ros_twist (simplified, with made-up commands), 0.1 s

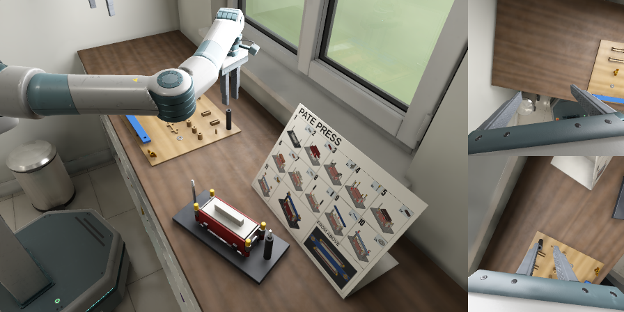R 661 -474 164, -1 0 -100, -100 -2 1, 38. L 676 257 292, 0 0 -100, 0 -100 0, 128. Base. Camera -72 -1119 795, 56 48 -68, 65 -76 0

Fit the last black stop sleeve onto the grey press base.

right_twist: {linear: {x: 0.016, y: 0.022, z: -0.101}, angular: {x: 0.00, y: 0.00, z: 0.00}}
right_gripper: {position: 0.038}
left_twist: {linear: {x: 0.000, y: 0.000, z: 0.000}, angular: {x: 0.00, y: 0.00, z: 0.00}}
left_gripper: {position: 0.128}
cmd_vel: {linear: {x: 0.000, y: 0.000}, angular: {z: 0.00}}
